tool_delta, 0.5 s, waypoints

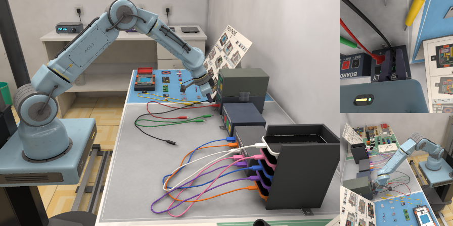R 174 490 1015, 42 91 2, -4 0 100, 9. Base. Camera 532, 0 48 87, 100 0 0

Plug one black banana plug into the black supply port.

R484501507500500500491 B500500500
